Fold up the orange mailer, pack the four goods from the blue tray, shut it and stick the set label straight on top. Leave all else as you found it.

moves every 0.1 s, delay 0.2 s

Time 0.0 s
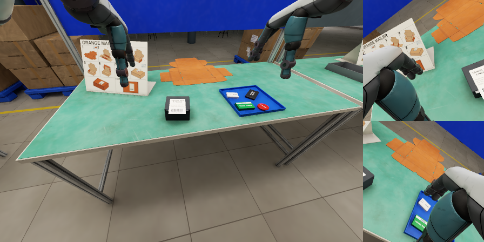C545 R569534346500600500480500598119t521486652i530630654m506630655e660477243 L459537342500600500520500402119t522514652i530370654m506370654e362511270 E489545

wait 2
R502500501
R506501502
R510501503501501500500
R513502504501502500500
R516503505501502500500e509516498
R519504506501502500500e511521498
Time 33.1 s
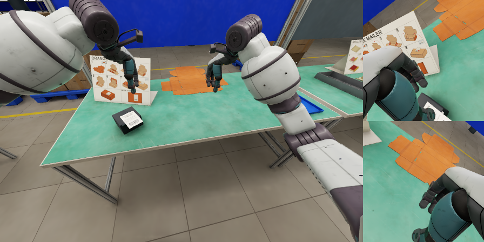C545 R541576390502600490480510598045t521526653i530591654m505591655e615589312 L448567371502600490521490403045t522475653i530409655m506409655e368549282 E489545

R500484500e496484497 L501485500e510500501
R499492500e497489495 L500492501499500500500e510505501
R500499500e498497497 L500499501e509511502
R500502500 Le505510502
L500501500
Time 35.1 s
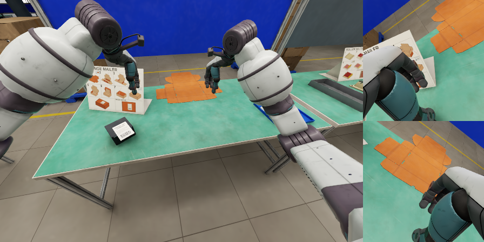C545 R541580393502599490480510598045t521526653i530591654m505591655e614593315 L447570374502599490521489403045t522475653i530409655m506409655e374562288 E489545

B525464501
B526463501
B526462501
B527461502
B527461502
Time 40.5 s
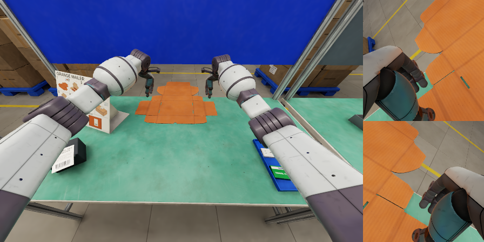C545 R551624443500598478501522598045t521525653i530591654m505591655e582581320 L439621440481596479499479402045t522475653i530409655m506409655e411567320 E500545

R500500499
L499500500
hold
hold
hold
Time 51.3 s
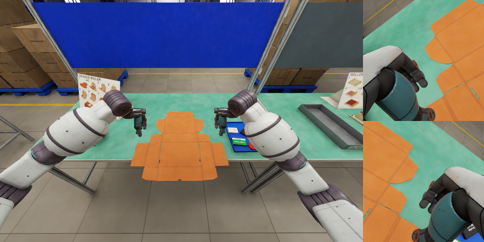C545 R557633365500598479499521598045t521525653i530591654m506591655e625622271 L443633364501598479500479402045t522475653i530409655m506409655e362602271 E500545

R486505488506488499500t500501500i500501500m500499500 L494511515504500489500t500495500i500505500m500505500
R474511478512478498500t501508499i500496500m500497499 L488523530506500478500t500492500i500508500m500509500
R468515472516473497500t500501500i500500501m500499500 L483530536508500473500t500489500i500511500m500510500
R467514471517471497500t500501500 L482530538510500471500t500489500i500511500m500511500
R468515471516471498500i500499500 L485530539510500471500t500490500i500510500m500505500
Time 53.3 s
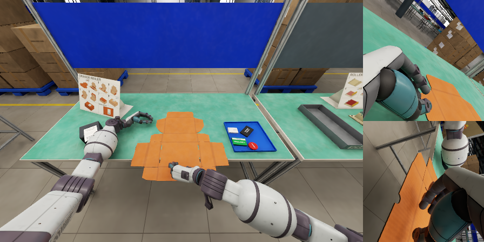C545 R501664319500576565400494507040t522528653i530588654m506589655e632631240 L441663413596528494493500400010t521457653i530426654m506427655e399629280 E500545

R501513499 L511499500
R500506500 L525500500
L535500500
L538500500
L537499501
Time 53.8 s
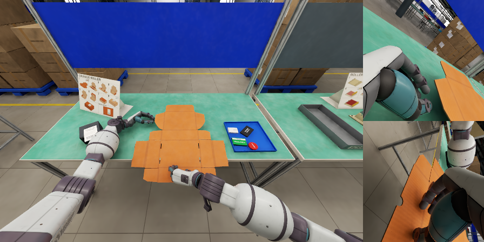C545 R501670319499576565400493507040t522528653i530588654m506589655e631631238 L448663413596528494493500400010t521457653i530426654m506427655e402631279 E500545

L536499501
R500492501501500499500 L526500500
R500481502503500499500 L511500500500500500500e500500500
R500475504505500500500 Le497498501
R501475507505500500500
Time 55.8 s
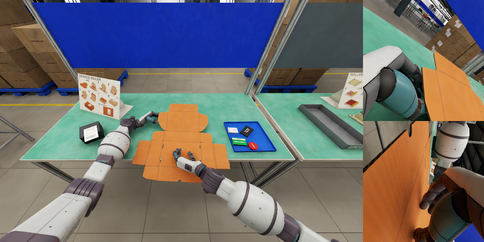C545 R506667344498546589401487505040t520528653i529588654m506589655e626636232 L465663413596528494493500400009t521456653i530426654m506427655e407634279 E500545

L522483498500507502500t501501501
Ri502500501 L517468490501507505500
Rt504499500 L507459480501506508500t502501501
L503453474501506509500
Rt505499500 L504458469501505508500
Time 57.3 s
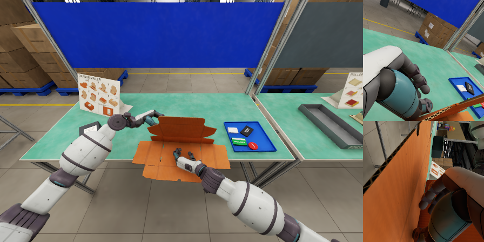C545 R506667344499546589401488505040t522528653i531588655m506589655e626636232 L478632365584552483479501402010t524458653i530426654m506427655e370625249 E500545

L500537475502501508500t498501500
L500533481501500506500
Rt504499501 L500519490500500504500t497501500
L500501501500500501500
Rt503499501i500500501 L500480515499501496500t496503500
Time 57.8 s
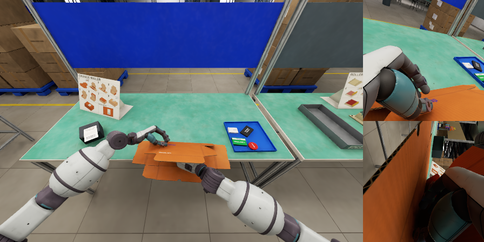C545 R506667344499546589401488505040t522528653i530588654m506589655e626636232 L478649350576563484479500402010t524457653i530426654m506427655e367625238 E500545

L499468527498501492500t496503500
L500468538498500491500
L499479545498500491500
Ri500501500 L496493549498500493500
Rt503499500 L491505549499500495500
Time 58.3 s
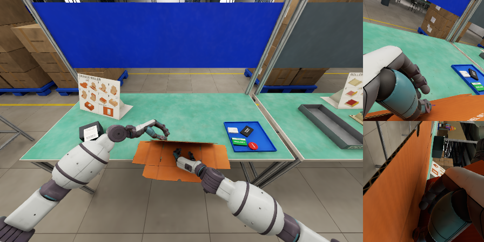C545 R506667344499546589401488505040t522528654i530588655m506589655e626636232 L478637362582554482478500402012t520459653i530426654m506427655e372626251 E500545

L486512547500499497500t500499500
L479515543500499498500t501499500
L469515535500499501500
Rt504499500i500501499 L460514526501499503500t501499500
L454512519501499504500
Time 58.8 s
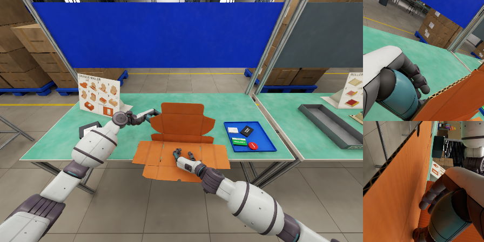C545 R506667344499546589401488505040t521528653i530588655m506589655e626636232 L470640386586547480478500403011t520458653i530426654m506427655e382627265 E500545

L453514513501499504500e489490502
Rt504499500 L456520509503496505500e488493494
L462529503504492507500
Ri500500501 L470537497506488508500
Ri500502501 L478537494506487508500
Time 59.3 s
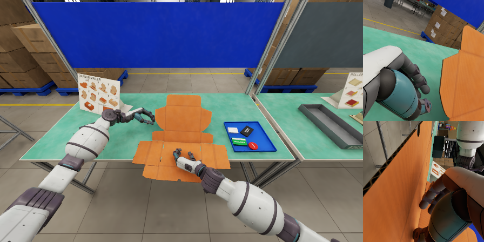C545 R506667344499546589401488505041t521528653i530589654m506589655e626636232 L447650394583555486482502402010t521457653i530426654m506427655e377624264 E500545

Rt501503500i500499500m500498500 L489523495504491504500
Rt501508499i500496499m500497499 L498507499
Rt501509499i500495499
Rt501506499
R500502500t501500500i501497500m500501500
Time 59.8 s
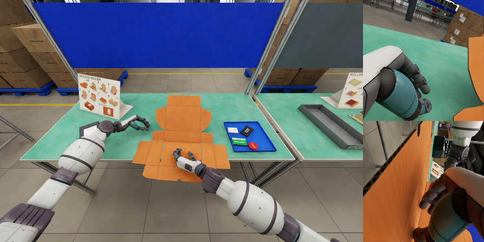C545 R506667344499546589401488505036t521531653i529588654m506586654e626636232 L439661393579561501496508400010t521457653i530426654m506427655e376627255 E500545

Rt500496501i501499500 Lt500501500i500499501m500499500
L512501499t500505500i500496501m500495500
Rt500496501 L529503497t500508500i500493500m500492500
L538503492497501500500t501511500i500490500m500490500
Rt500497500 L536500488493501500500t501511500i500489500m500489500
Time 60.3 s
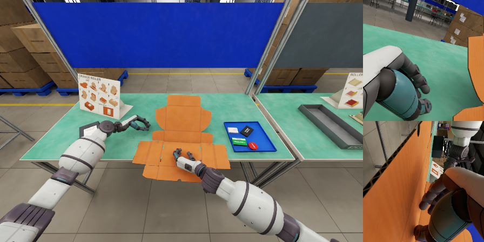C545 R506667345499546589401488505034t521532653i529587654m506587654e626637232 L442662393579561501496508400015t521460653i530424655m506424655e377628255 E500545

Ri501500500 L526494482486500498500t500511500i500489500m500490500
Rm500501500 L515492476477500497500t500508500i500493500
L516492477478501494500t500507500
L524495482484503492500t501505500
L533499487491504490500
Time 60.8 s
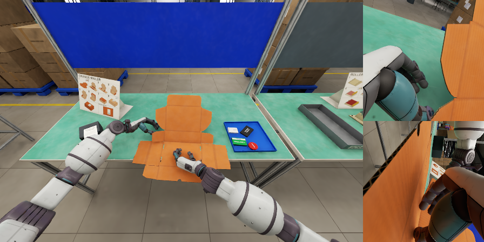C545 R506667345499546589401488505037t521529653i530586654m506587654e626636232 L457660384581557486495483402043t521474653i530410655m506410655e375625257 E500545

L538500492497505489500
Rt501499500 L537502489505504489500
Rm500500501 L529502484515501489500
L523508483517494487500t501500501
L520515488515488483500t501499501
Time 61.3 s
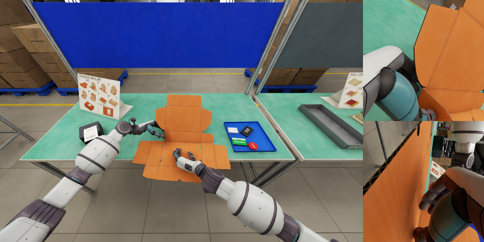C545 R506667344499546589401488505037t521529653i530586654m506588654e626636231 L475658376589540477484480403047t521477653i530409655m506409655e384634253 E500545

L513514494509489486500t501498501e534530466
L505508498t501497500
L488499496501498502500
L472497487501500508500t500497499
L459494485501500511500
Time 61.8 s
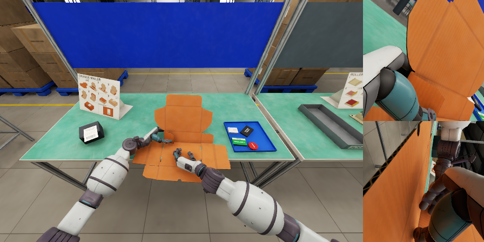C545 R506667344499546589401488505038t521529653i530587654m505588655e626636232 L482662372597526495495500400047t522476654i530409655m506409655e394645239 E500545

L454493489501500513500t499498499i500502499
L452491491501500514500t499500500i500503499
R500502500 L452490489501501515500t499501500
R503492498491502499500 L464489483505504517500i500500501
R508480495479503499500 L479488476511508519500i500499501
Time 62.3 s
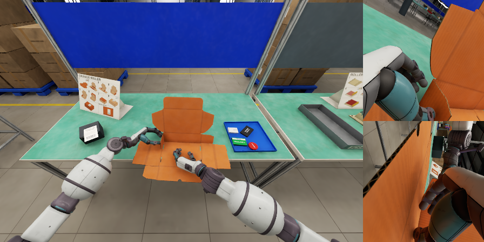C545 R506667344499546589401488505038t521529653i530587654m505588655e626636232 L459659366588547496495501400044t522474653i530410654m506409655e372631233 E500545

R510475497471503499500i500501501 L492487470515511520500i500499500e470471485
R509481500468502499500 L499487465517513521500
R507487505468500499500t500499500 L503489461517513520500
R505493510468498500500 L507492459516512518500
R503497513468497501500 L512495457517510515500
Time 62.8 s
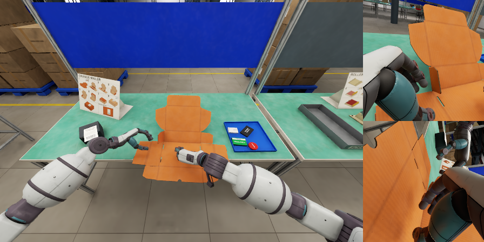C545 R510660342503578562401493513039t522529653i530588655m506588655e635620258 L450653350564577499475520405045t521475653i530409654m506409655e355615224 E500545

R503499516467497502500 L518499455518507509500
R503502515469497502500 L523504452518506505500
R502506513474498502500 L526507452517505504500
R501514509482498501500 L527508453517505504500
R501521505 L528508453518505504500
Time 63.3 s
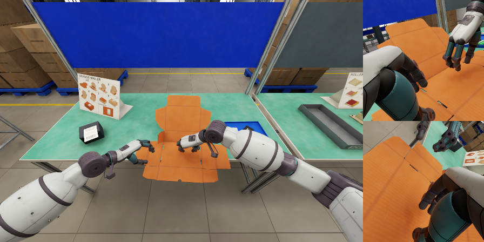C545 R512661347499599512400498510040t522528653i530588655m506588655e630610279 L458653327547586518456541420045t521475653i530409654m506409655e353611204 E500545

R501520501 L527508453518505504500
R500511499 L527508453517505504500
Rt500500501 L522507462514504503500
Ri500501500 L511505482
L503502497501501500500
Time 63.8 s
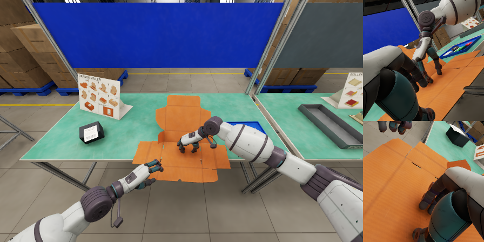C545 R512667350499600501400498509040t521527653i530588655m505588655e627612282 L472657303543580542445560442045t521475653i530409654m506409655e360613182 E500545

hold
hold
Ri500501499
hold
L500500502
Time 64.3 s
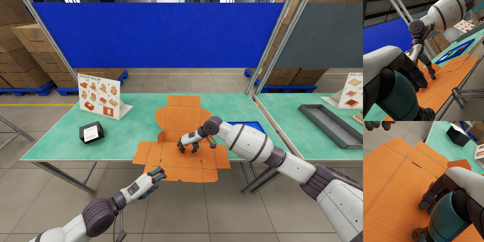C545 R512666349500600501400500509040t521527653i530588655m506588655e627612282 L474657300543579544444562444045t521475653i530409654m506409655e360612181 E500545

L500500503
Ri500500501m500501500
hold
hold
hold
hold
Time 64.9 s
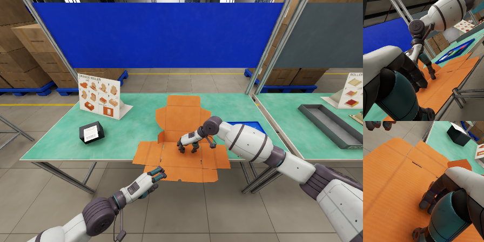C545 R512666349500600501400500509040t521528653i530588655m505589655e627612282 L474657301543579544444562444045t521475653i530409654m506409655e360613181 E500545

Le493495507
hold
Rt501500500 Le492493509
hold
Le493494508
hold
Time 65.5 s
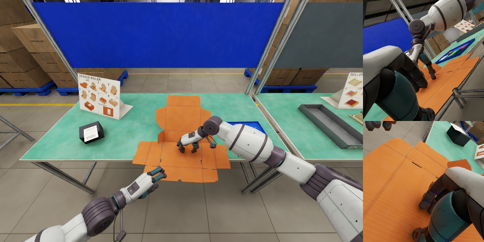C545 R512667349500600501400500509040t521528653i530588655m505589655e627612282 L474657301543579544444562445045t521475653i530409654m506409655e357610185 E500545

R501509499 L506508501e503506503
R501510499 L519524501500498500500e522526496
L530533505500496500500e540543490
Rt500501501i499500500 L535528512500494500500e552550488
L535516519500493500500
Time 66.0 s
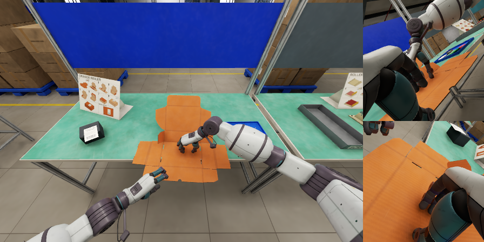C545 R512667349500600501400499509041t521527653i530588655m505589655e627612282 L480664301542578545446562443045t521475653i530409654m506409655e365620184 E500545

L533502525500491500500
Rt501501500 L528487524500491500500
L523473517499491500500
L517465515498490501500
L511464522495487503500t500496500
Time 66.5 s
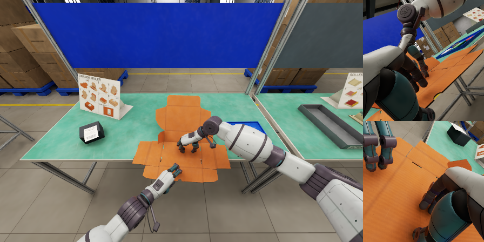C545 R512667349500600501400500509040t521528654i529588655m505589655e627612282 L496666312536578551454562436047t521477653i530409654m506409655e395641180 E500545

Ri501501500 L504469531494483501500t501493500
L495477537495479496500t501492500e577524504
L487488538496477493500t501490499e560517508
L480498538498479491500t500489499e536511514
Rt502499500 L477505537497484490500t499490499e511507521
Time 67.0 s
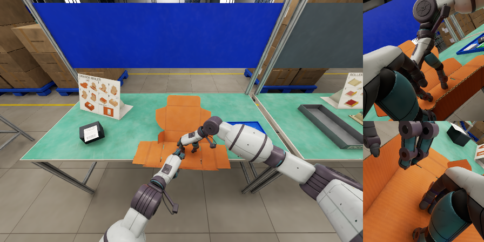C545 R512666350500600501400500509040t521529653i530589654m505589655e627612282 L498651326522582552478556420050t522480654i530409654m506409655e430654181 E500545

Ri500499500 L479514534494490491500t498491499e485506533
Rt503497501 L485515527494494494500t497493499e476504533
Rt504497501 L492510515t496494499
Rt504497501 L494500500499504502500t496496499e481497506
Rt504497501 L490491483497514508500t496497499e457490505
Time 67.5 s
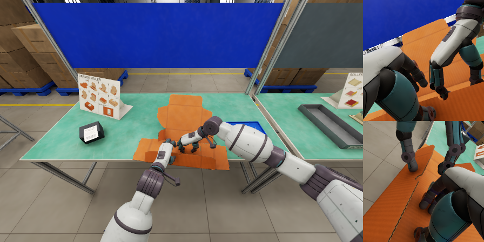C545 R512666349499600501400499509038t520530653i530588654m505589655e627612282 L489655341523584550504550414042t523472653i530409654m506409655e427657194 E500545

Rt505496502 L486488471496520514500t497499499e435483511
L484493467494522518500t498501500e425477517
R501510498t505495502 L487500472494517517500t499502500e438478519
Rt506495501 L494501486497509509500t500503500e466486512
Rt506495501 Lt501503501e488495504
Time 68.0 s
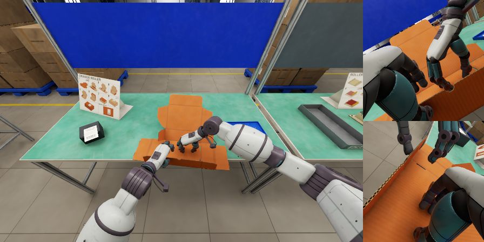C545 R512666350500600501400500508038t520530653i530588654m505589655e627612282 L483652329517591538470541414040t519470652i530409654m506409655e399649200 E500545

L501500500t502503501
Rt506494501
hold
Rt506493501
hold
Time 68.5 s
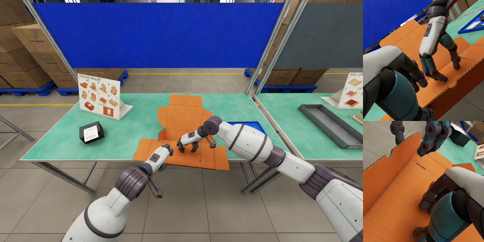C545 R511666350500600501400500508039t520529653i530588654m505589655e627612282 L482652326514592536465538415045t521474653i530409654m506409655e396647200 E500545

Rt507490501i500503501m500502500 L500504503497501503500t500504500i500497500m500496500
R502510497499501501500 L500511507494502506500t500507500i500493500m500493500
Rt507489501i500504501 L500515510492503508500t500510500i500490500m500490500
Rt505491501 L501516510491503509500t500511500i500489500m500489500
Rt504492501i500505500 L500515511490503507500t500509500i500491500m500491500
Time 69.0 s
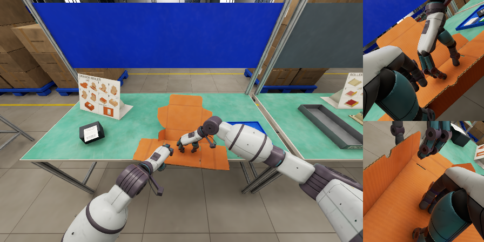C545 R511666350499600501400499509043t523526653i530588655m505590655e627612282 L482655328509595530461531413054t521479653i530405654m506405655e395648208 E500545

Rt502493501i500506500 L501515512490502504500
L501514513490501502500
Rt501495501 L502514513490500501500
R508497498500501501500 L502514513489500501500
R518478498500503501500t499503500i500499500m500499500 L502516511487500502500
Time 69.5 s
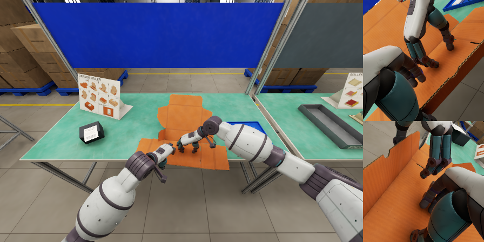C545 R511667350500600500400500509048t524522654i530591654m505590655e627612282 L482663333501599513456512411075t521489653i530394654m506394655e398649224 E500545

R526463499499507502500t498511498i500494499m500498499 L501511508490500502500t501500500
R532464497496512503500t498518497i500489499m500496499 L501506503495500501500t501500500
R535478494493519504500t498501499i500499500m500501500
R537489494490525504500i500503501 Lm500497501
R539496496488528505500
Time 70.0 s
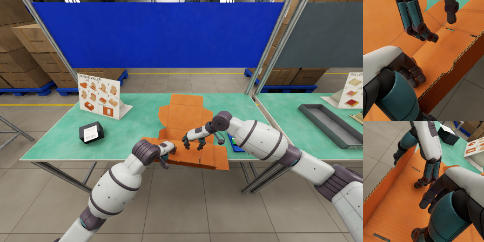C545 R523653348497600497403498523034t523532652i530586654m505588654e639604274 L482667336500600498456498410074t522490653i530395654m506396654e400649232 E500545

R541499498487529506500e529482468 Lm500497501
R541499501488528507500t500499501
R540499504491528509500 Li500499501
R539500507493529511500 Lm500496502
R539500510494529511500
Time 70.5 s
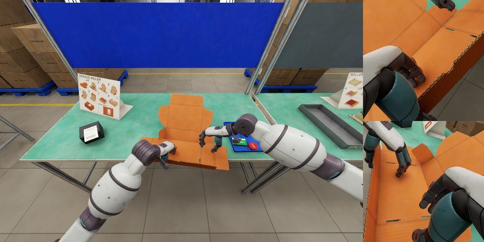C545 R544650346480596481427498569045t521525653i530590655m505590654e655595256 L482667336500600499456499410074t522490653i530395654m506396654e400649232 E500545

R537500513494529511500 Lm500495501
R535501515494528512500 Lt499500499
R532505519495526512500
R529508525497524512500 Lm500495501
R522514534499519513500 Lt500499500m500495501
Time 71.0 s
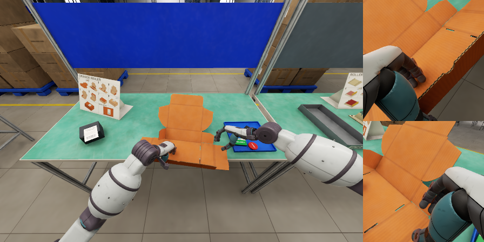C545 R563650353451587488473498596045t521525654i530591655m505590654e663587241 L482667336500600499456499410074t522490653i530395655m506395654e400649232 E500545

R516520542502514513500 Li500499499
R509525548504511513500 Lm500495501
R504526549504510513500e475538517
R491523542503508511500e473536519 Lt500500501
R475517531503505508500e473532518 Lm500494502
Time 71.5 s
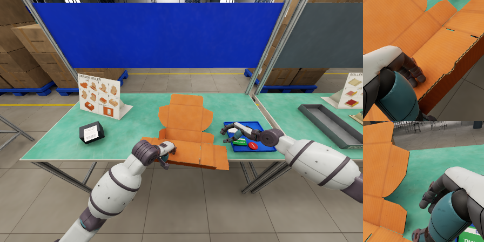C545 R571657374430571506503495600045t521525654i530591655m505591654e655601244 L482667336500600499456499410074t521490653i530394654m506395654e400649232 E500545

R462510517502503505500
R457504505501501503500 Lm500493502
R463497493492500504500
R474493483480501507500 Li500500501
R479491481476500510500 Lm500493502
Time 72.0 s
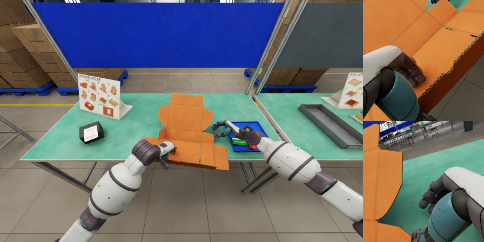C545 R555662384422562511510495599045t521525654i530591655m505591654e645613251 L482667336499600499456499410075t521490653i530394654m506395654e400649232 E500545

R475493483480498511500 Li500501500
R467496491487496511500
R460501498495496512500
R459504497505496511500t501499500 Lt501499500m500492502
R464504489515498509500
